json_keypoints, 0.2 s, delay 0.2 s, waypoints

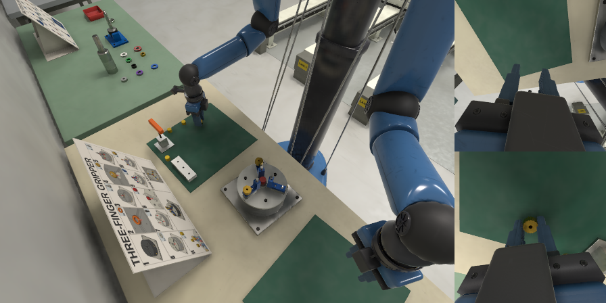R 369 -273 30, 0 0 -100, 85 52 1, 25. L 490 426 223, 0 0 -100, -48 -88 0, 35. Base. Camera 730 320 763, -37 -44 -82, -72 69 -5
{"right": {"points": [368.5, -273.5, 150.0, 350.0, -284.6, 29.8, 388.1, -261.2, 30.1]}, "left": {"points": [489.4, 426.3, 343.0, 476.4, 402.2, 223.0, 502.7, 450.0, 222.9]}, "base": [0.0, 0.0, 0.000]}

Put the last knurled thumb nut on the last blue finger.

{"right": {"points": [370.8, -241.5, 184.5, 357.7, -251.8, 64.4, 385.1, -230.3, 64.7]}, "left": {"points": [489.3, 425.6, 343.0, 476.0, 402.4, 222.9, 502.7, 450.0, 223.1]}, "base": [0.2, 0.0, 0.000]}
